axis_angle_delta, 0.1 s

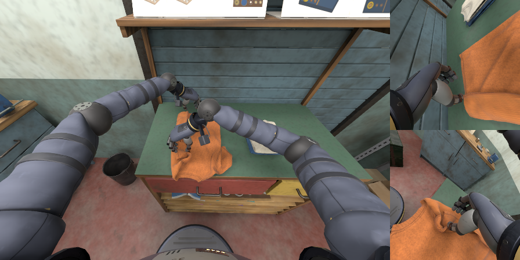R 445 56 876, 0 -1 -100, 0 100 -1, 32, tips 15 24 125, 21 71 125, 4 72 125, -12 71 122, -28 74 109. L 728 20 881, 29 6 -96, -30 95 -3, 41, tips 15 -19 124, 21 -75 125, 4 -75 125, -13 -75 122, -28 -77 109. Base. Head 0 47. Camera 130 0 1332, 68 0 -73, 0 -100 0

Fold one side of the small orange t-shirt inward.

right position: -0.1 0.8 -1.1; rotation: -0.71 0.01 0.71 1.4; gripper: 3.3; thumb: 0.0 -0.1 0.0; index: 0.0 0.0 0.0; middle: 0.0 -0.1 0.0; ring: 0.0 0.0 0.0; little: 0.0 0.0 0.0
left position: 0.0 0.0 0.0; gripper: 4.2; thumb: 0.0 0.0 0.0; index: 0.0 0.1 0.0; middle: 0.0 0.1 0.0; ring: 0.0 0.1 0.0; little: 0.0 0.0 0.0
base: 0.0 0.0 0.0
